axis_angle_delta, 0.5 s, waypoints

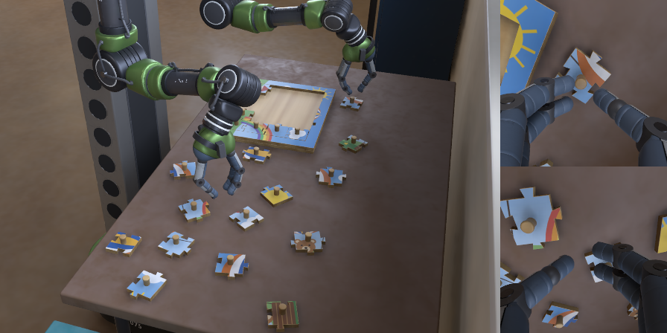R 396 -325 67, 13 -1 -99, 57 82 7, 18, tips 0 -18 146, 12 17 147, -12 17 146. L 491 278 59, 0 0 -100, 82 57 0, 18, tips 0 18 146, 12 -17 147, -12 -17 147. Base. Camera 928 -1207 852, -38 72 -58, 89 46 0

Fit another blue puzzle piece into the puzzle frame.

right position: -5.8 -3.0 -1.0; rotation: -0.02 0.59 0.81 12.0; gripper: 1.7; thumb: 0.0 0.0 0.0; index: 0.0 0.0 0.0; middle: 0.0 0.0 0.1
left position: 0.0 0.0 0.0; rotation: -0.39 0.53 0.75 0.1; gripper: 1.8; thumb: 0.0 0.0 0.0; index: 0.0 0.0 0.0; middle: 0.0 0.0 0.0
base: 0.0 0.1 0.0
